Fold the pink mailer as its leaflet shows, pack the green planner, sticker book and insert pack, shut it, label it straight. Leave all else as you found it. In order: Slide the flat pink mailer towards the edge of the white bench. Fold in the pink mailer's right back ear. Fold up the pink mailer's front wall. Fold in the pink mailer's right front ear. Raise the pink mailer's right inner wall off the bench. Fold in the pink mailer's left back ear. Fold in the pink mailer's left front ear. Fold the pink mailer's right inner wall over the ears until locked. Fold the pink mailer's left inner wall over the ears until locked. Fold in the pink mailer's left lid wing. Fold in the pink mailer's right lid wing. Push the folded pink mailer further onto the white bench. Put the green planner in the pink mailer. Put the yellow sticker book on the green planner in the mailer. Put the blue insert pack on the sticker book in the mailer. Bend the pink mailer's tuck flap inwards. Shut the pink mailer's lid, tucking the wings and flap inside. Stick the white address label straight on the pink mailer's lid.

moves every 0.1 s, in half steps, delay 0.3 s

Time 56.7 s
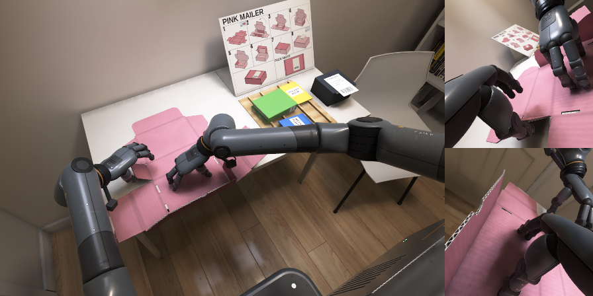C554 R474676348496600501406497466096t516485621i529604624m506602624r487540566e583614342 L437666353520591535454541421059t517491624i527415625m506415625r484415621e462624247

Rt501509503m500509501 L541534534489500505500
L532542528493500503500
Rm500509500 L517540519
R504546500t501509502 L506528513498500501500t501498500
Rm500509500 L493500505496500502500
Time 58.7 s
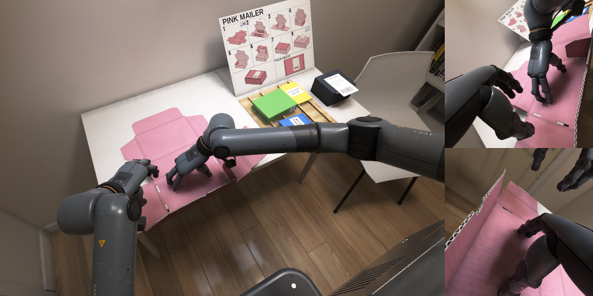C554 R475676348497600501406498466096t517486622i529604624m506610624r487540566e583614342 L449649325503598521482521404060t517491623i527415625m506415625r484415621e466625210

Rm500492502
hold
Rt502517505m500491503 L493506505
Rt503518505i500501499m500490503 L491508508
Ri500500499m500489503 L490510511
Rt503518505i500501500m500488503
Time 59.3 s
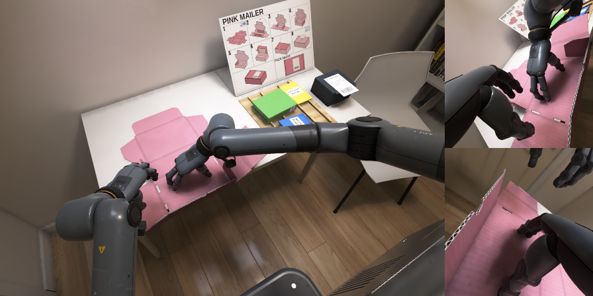C554 R475676348497600501406498466096t517486622i529604624m506610623r487540566e583614342 L449649323503598521483521404060t517491623i527415625m506415625r484415621e466625209

Rt503519505i500500501m500487503
hold
Rm500486503
Rt502520505m500485503 L496506502500498500500t500497500i500502500m500503500r500503500
Rm500484503 L503510486502492499500t500491500i499507500m500508500r501508500
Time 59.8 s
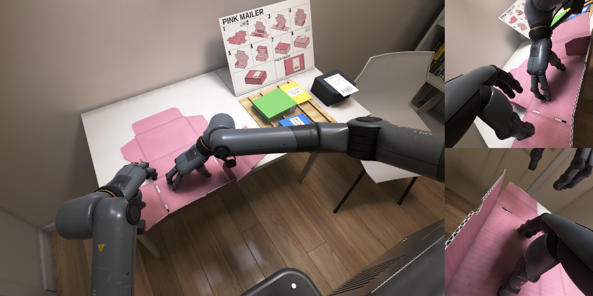C554 R474676348497600501406497465096t517487622i529605624m506609624r487540566e583614342 L448650324503598520483521404060t517491623i527415625m506415625r484415621e466625210

Rt502521504 L510512467504484498500t500488500i499511500m500511500r501512500e542516456
Rm500483503 L521516443506476498500t500497500i500501500m500501500r500505500e571520432
L527520427508470499500t501487498i500506499m500503499r500505500
Rm500482503 L530520424508466499500t500498500i500504500m500503500
Rt502523505m500481503 L530522424508466499500t499500500i500502500m500501500
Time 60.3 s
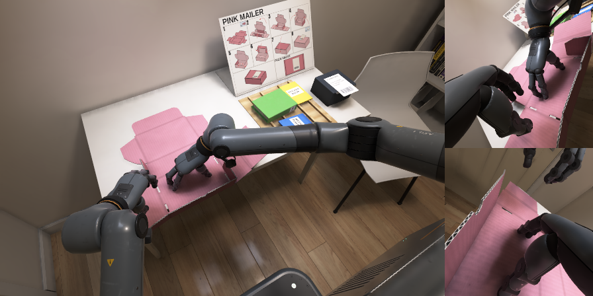C554 R474676348497600501406497465096t517486622i529604624m506609624r487540566e583614342 L450651319502597523491523403042t517483624i526423625m506424625r485424621e470627204

Rm500480503 L521538434511470500500t500491499i499507499m500504500
L512560447513472501500t500501500i500501500m500502500
Rt503524505m500479502 L499578463514478503500t500495500i500504500
L489588481515484504500t500505501i500498500
Rm500478502 L477582501515490504500i500498500
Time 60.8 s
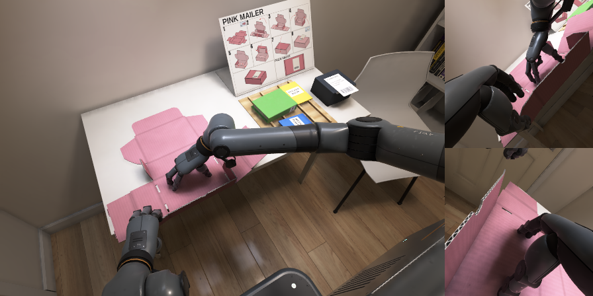C554 R474676348497600501406497466096t517486621i529604624m506609624r487540566e583614342 L458657298493594532520533408031t517475623i526429624m506426624r485427621e501629183

Rt503525505 L466564517512496503500
Rm500478502 L465542530507500501500
L468522538
Rt503526506m500477502 L473508542495500498500
L477500547488500497500
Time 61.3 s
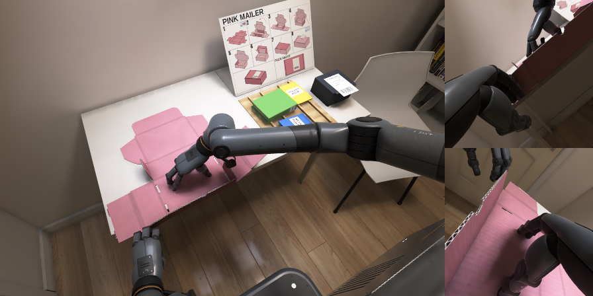C554 R474676348497600501406497465096t517486622i529604624m506607624r487540566e583614342 L454676296486589544528546416035t517479624i526427625m506427624r485427621e514629181

Rt502525505m500477502 L485494550480500494500m500499500e493540564
L491490550472500490500e485538572
Rm500476502 L501486548467500488500e473530568
L510482544467500488500
L522480541467500490500
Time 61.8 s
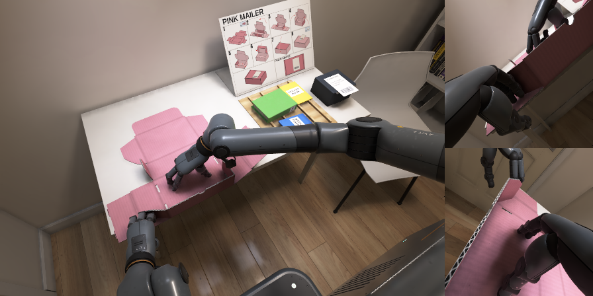C554 R474676348496600501406497465096t517487622i529604624m506606624r487540566e583614342 L449676306489593535529536412035t517479624i526428625m506427624r485427621e508637193

L531480537469500489500
L539482533474500491500
L541484530482500495500i500499500
L536492523490500498500i500499500
L528498518
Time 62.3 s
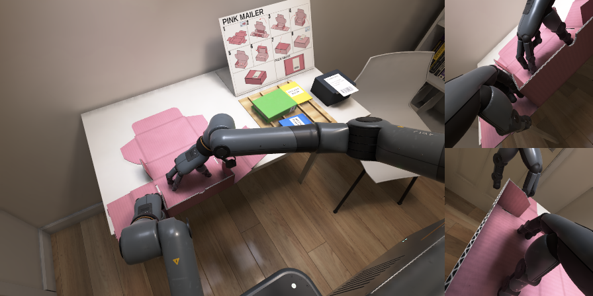C554 R474676348496600501406497465096t517486622i529604624m506605624r487540566e583614342 L456670315499600506532507405035t517479624i526428625m506427624r485427621e500642210

L512504512
Rm500477502
hold
hold
Rt503524505 L499506503499498498500t500495500m500505500r500505500
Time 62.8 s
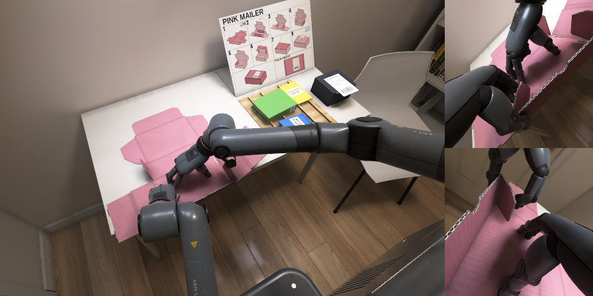C554 R474676348496600501406497465096t517487622i529604624m506605624r487540566e583614342 L464668319500600501532501405036t517479624i526427625m506427624r485427621e500644216

L501506502499496498500
L502506504497496499500t500495500r500505500
Rt502523505 L502506504497496499500t499500500m500505500r500505500
L501506502499494498500t500501500m500505500r500505500
L503506501499494498500m500505500r500505500
L503506503500494500500m500505500r500505500
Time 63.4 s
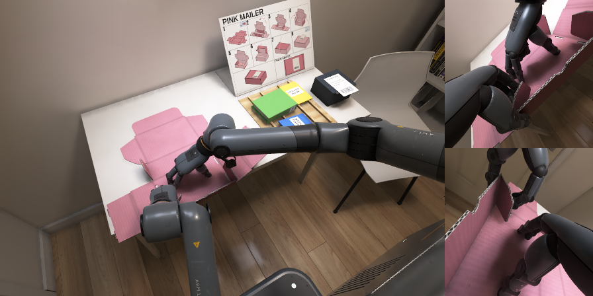C554 R474676348496600501406497465096t517486622i529604624m506605624r487540566e583614342 L465668318500600500534500406030t517475624i526426625m506431624r486432621e501644216

L502506504m500505500r500505500
Rt502523505 L501506502497496499500m500505500r500506500
L499506503497496499500m500505500r500506500
L500506504m500505500r501506500
Rm500478502 L497506503500498500500t500497500m500500499r500498500
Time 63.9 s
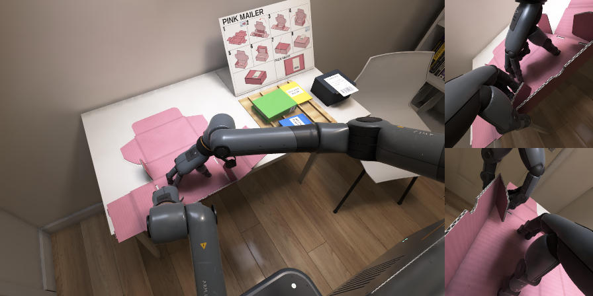C554 R474676348496600501406496465096t517486621i529604624m506605625r487540566e583614342 L466668318500600500539500408027t517476624i526426625m506439625r486440621e504644216

Rt502522505 L497504503t501486497i499507499m500502499r500495500
L497504503499500498500t502477493i499512497m500505497
Rm500479502 Lt501482495i499510498
Lt501492498i500504499m500506497
Lt501499500i500501500m500508497
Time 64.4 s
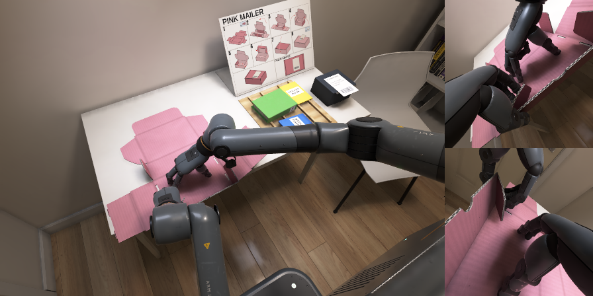C554 R474676348496600501406496465096t517486621i529604624m506605625r487540566e583614342 L467668317500600500541500409017t517470623i526429624m506442624r486441621e505644216

Lt501499500r500503500
Lt501498500i500501500m500508497
Rt502522505 L496502506t501496499i500501500
Lt501494499i500502501m500507498r500502500
hold
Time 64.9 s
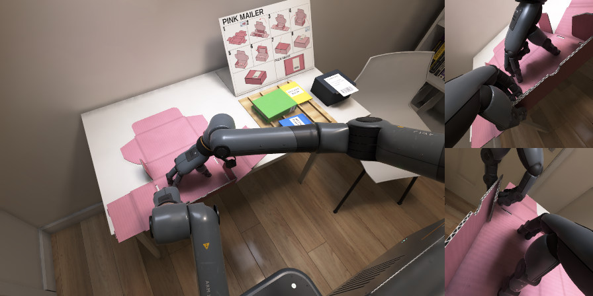C554 R474676348496600501406496465096t517486621i529604624m506605625r487540566e583614342 L467668317501600500541500409006t517463621i525437623m506445624r486441621e505644216

Rm500480502 Lt501493498i500502500r500502500
Lt501491498i500503499m500508497r500502500
Rt502521505 Lt501496499i500501500m500504499r500501500
L496504506500500500500t500501500i500499501m500500499r500499500
L496502506503500501500i500497501m500499500r500497500
L494500507503498503500t500501499i500497500m500498499r500497500
Rm500481502 L492494508505500502500t500502500i500496500m500498500r500496500
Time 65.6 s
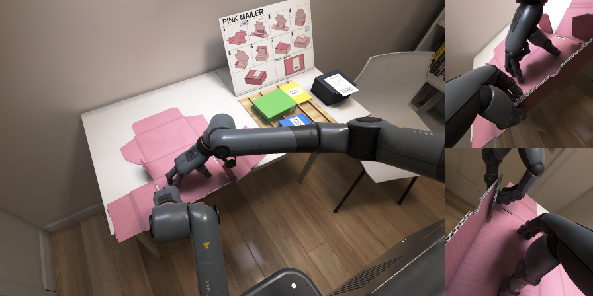C554 R474676348496600501406496465096t517486621i529604624m506605625r487540566e583614342 L467668317500600500541500409004t517464623i525440623m506447625r487445621e505644216

L493482509511502504500t500502500i500497500m500497500r500496500
L491468510511506506500t500509500i501489500m500487500r499492499
L488454512511510504500t500514500i501484500m500485500r499487500
L482446514505518502500t500514500i502484500m500487500r499488500
Rm500481502 L477446517497524499500t500511500i501493500m500492500r499492500
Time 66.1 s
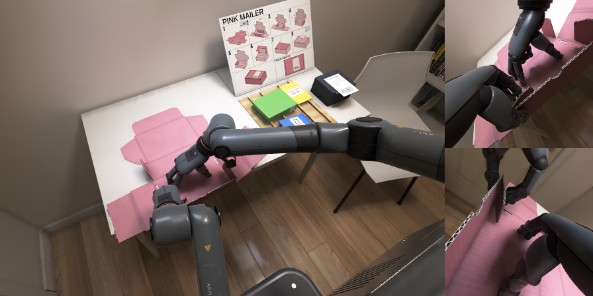C554 R474676348496600501406496465096t517486621i529604624m506604625r487540566e583614342 L467665318498600506540506409013t517469623i525435624m506443624r486440621e505644214

L475460522495528498500t500501500i500502500
L471482528495532498500t500497501i499506501
Rm500482502 L471498532496534500500i499506500
L469502535496536500500t500497500i500504500
L471504532496536500500
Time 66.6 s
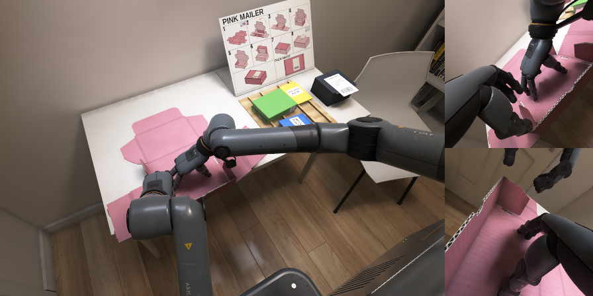C554 R474676348496600501406496465096t517486621i529604624m506605625r487540566e583614342 L463651322497599510523510403046t517485623i527419624m506427624r485426621e494643218

L469502533496536500500
L469502535496536500500
L469504535497534499500
L471504534497534499500
L471504534496536500500
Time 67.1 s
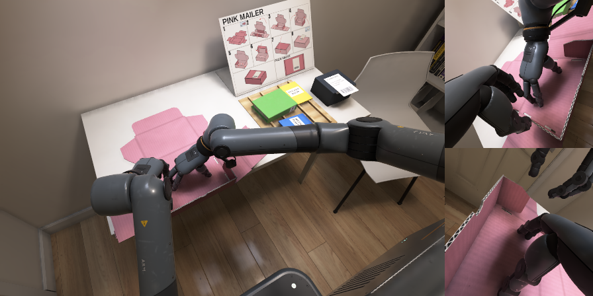C554 R474676348496600501406496465096t516486621i529604624m506605625r487540566e583614342 L456650329500600506489506401038t517480623i526426624m506426624r485426621e479638227

Rm500483502 L471508534495536498500
L470512537495534498500
L470516537495534498500
L470518537497534497500
L471518539497534497500
